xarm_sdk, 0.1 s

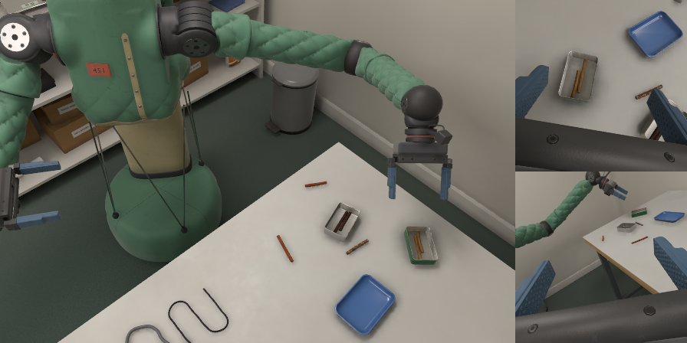R 655 -51 260, -14 99 -7, 99 13 -10, 110. L 674 738 148, 72 -9 -69, -13 -99 0, 110. Camera 1217 293 949, -63 8 -77, 12 99 0
right.set_servo_cartesian([655.3, -50.7, 260.0, -124.5, -82.7, 42.2])
right.set_gripper_position(850)
left.set_servo_cartesian([673.8, 738.1, 148.1, -179.8, -46.2, -7.8])
left.set_gripper_position(850)

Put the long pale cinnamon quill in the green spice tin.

right.set_servo_cartesian([655.5, -51.1, 259.8, -124.6, -82.8, 42.3])
left.set_servo_cartesian([677.4, 736.9, 147.4, -179.8, -46.3, -7.8])
